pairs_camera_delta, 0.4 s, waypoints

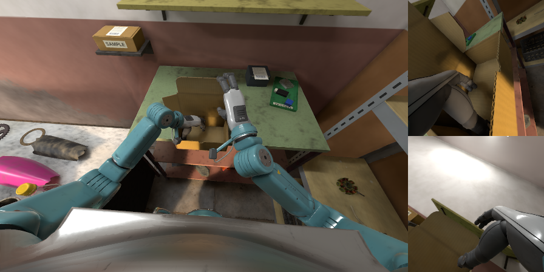R 52 -126 423, -24 -52 82, -2 -84 -54, 80, tips 15 -1 125, 21 94 126, 4 95 125. L -45 -9 631, 1 52 85, -79 53 -31, 93, tips 15 9 123, 21 -97 126, 4 -100 124. Base. Head 4 57. Camera 1340, 0 -54 -84

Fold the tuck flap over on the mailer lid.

R: position x=-14 y=-7 z=+2 rotation rx=+4.7 ry=+4.2 rz=-1.0 grip=+1 thumb thumb_x=+0 thumb_y=+0 thumb_z=+0 index index_x=+0 index_y=+0 index_z=+0 middle middle_x=+0 middle_y=+0 middle_z=+1 | L: position x=-3 y=+10 z=+11 rotation rx=-0.7 ry=-0.1 rz=+0.2 grip=-15 thumb thumb_x=+0 thumb_y=-7 thumb_z=+1 index index_x=+0 index_y=+0 index_z=+0 middle middle_x=+0 middle_y=+1 middle_z=+1 | base forward=+0 left=+0 turn_left=+0.0
